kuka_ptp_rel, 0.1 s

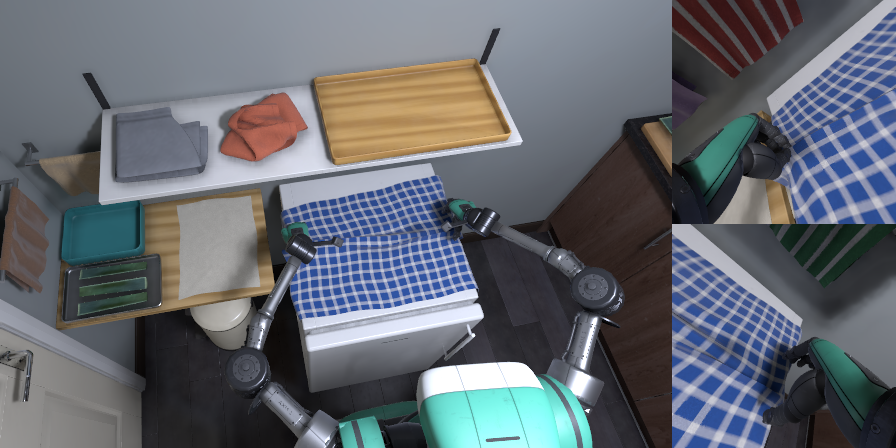R joints -54 144 38 82 -90 33 -131, 660 -246 66, 0 0 -100, 100 0 0, 84, tips 15 -3 124, 21 96 127, 4 96 125, -13 97 122, -28 98 106. L joints 96 46 -92 81 -115 57 -137, 665 230 74, 0 0 -100, -100 1 0, 0, tips 18 -51 119, 21 -60 126, 4 -50 123, -12 -49 122, -28 -51 109. Torso joints 231. Base. Camera 57 301 1360, 45 -13 -88, -20 -98 4

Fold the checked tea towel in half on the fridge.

R: PTP_REL {A1 -0.12, A2 0.19, A3 -0.01, A4 -0.09, A5 -0.08, A6 -0.07, A7 0.21}
R: GRIP(84.7)
